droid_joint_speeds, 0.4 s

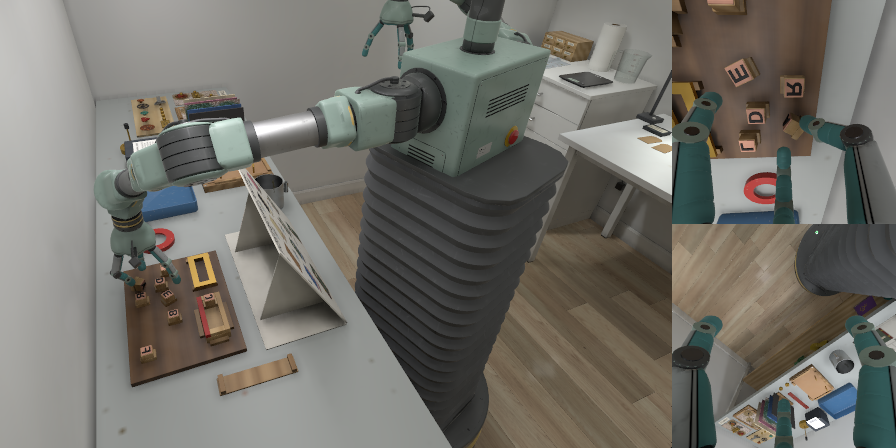R joints 106 43 -76 114 -120 137 115, 408 -192 1214, 0 0 -100, 0 100 0, 142, tips 0 -82 147, 71 41 147, -71 41 147. L joints 87 76 -124 70 -95 62 75, 388 642 858, 3 3 -100, -19 98 2, 77, tips 0 29 147, 71 -41 147, -25 -14 147. Torso joints 446. Base. Camera -451 821 1591, 58 -55 -61, -67 -74 4

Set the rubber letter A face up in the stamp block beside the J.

[0.00, 0.00, 0.00, 0.00, 0.00, 0.00, 0.00, 0.00, 0.000, 0.000, 0.000, 0.000, 0.000, 0.000, 0.000, 0.000, 0.000, -0.07, -0.03, 0.01, -0.05, 0.06, -0.06, -0.01, 0.46, 0.000, 0.000, 0.000, 0.000, 0.000, 0.000, 0.000, 0.000, 0.000, 0.000, 0.000, 0.000, 0.000]
